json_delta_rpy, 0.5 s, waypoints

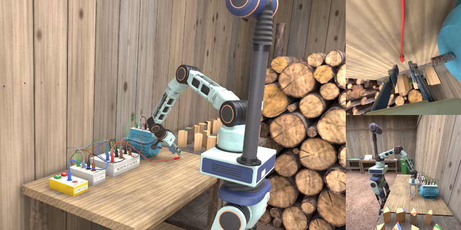R 512 -393 48, -12 -73 -68, 99 -17 1, 35. Base. Camera -438 1335 646, 49 -85 -19, -86 -51 6

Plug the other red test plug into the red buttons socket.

{"arm": {"position": {"x": 1.4, "y": 2.2, "z": -24.2}, "rotation": {"roll": 2.7, "pitch": -0.3, "yaw": 0.7}, "grip": 0.19}, "base": {"forward": 0.1, "left": 0.1, "turn_left": 0.0}}
